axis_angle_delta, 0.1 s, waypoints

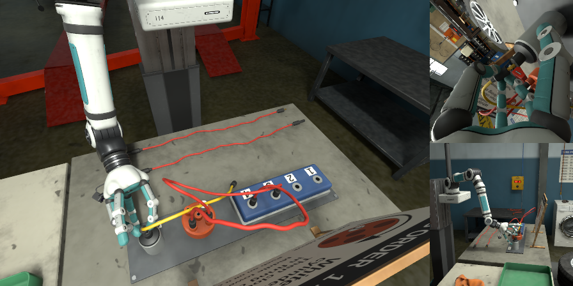R 714 -241 145, 89 16 -44, -15 99 5, 13, tips 0 -16 146, 90 -29 145, 7 11 145, -7 11 145, -89 -29 145. Base. Camera 930 -163 637, -61 26 -75, 36 93 2

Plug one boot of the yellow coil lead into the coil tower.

position: 0.0 0.0 0.0; rotation: 0.94 -0.21 -0.27 0.1; gripper: 0.0; thumb: 0.1 2.3 -1.6; index: 0.0 0.0 0.0; middle: -0.7 -1.8 -1.2; ring: 0.5 -1.9 -1.2; little: 0.0 0.0 0.0
base: 0.0 0.0 0.0
